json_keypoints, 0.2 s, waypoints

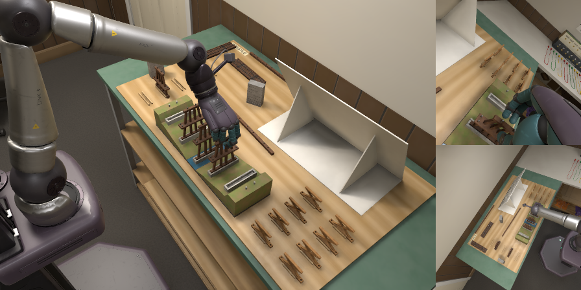R 505 -104 165, 2 6 -100, 9 -99 -6, 20, tips 15 30 124, 21 65 124, 4 64 123, -10 40 66, -21 39 60. Base. Camera 115 -631 861, 38 55 -74, 82 -58 0
{"arm": {"points": [502.5, -111.0, 284.9, 503.3, -83.9, 166.3, 506.8, -123.7, 164.0], "thumb": [15.0, 30.0, 123.9], "index": [21.5, 65.5, 124.0], "middle": [4.0, 64.5, 122.9], "ring": [-9.7, 39.8, 66.3], "little": [-21.4, 38.7, 59.7]}, "base": [0.0, 0.0, 0.000]}

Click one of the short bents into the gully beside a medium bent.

{"arm": {"points": [504.6, -85.2, 324.3, 503.7, -56.9, 205.8, 509.7, -99.1, 203.3], "thumb": [15.1, 27.5, 123.6], "index": [23.2, 64.8, 124.7], "middle": [5.7, 65.3, 124.1], "ring": [-9.8, 39.9, 66.4], "little": [-21.4, 38.9, 59.8]}}
